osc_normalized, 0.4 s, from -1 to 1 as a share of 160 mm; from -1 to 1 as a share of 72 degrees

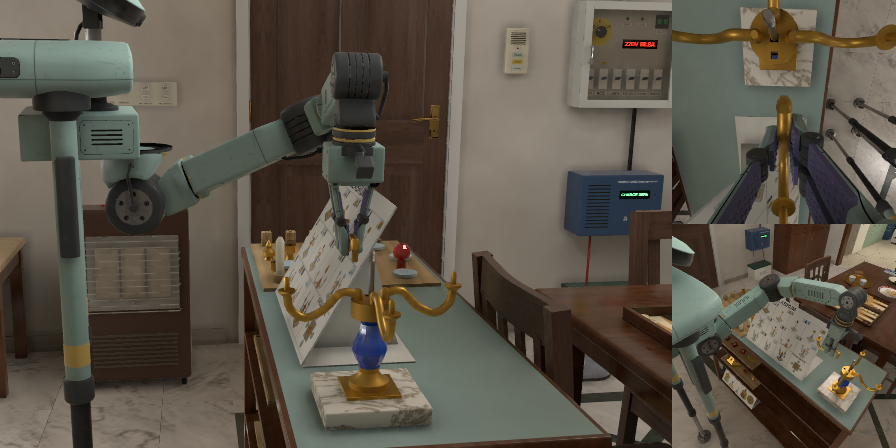R 512 -439 226, -1 4 -100, -100 9 1, 11. Base. Camera 139 -1622 515, 28 94 -21, 96 -28 2

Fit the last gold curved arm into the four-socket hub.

[0.038, -0.239, -0.164, 0.000, 0.002, -0.012, 1.00, 0.000, 0.000, 0.000]
